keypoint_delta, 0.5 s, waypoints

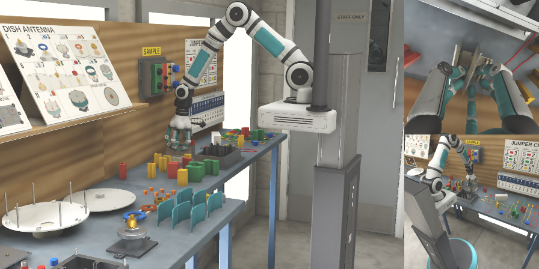R -105 480 2175, -12 99 5, -86 -8 -50, 34, tips 0 -25 146, 24 -8 146, 15 20 146, -15 21 146, -24 -8 146. Base. Camera 540, 0 19 98, 100 0 0

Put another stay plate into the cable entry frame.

R500500500488498492513500507t500508500i492503500m496495500r505493500l507503500 B500500500
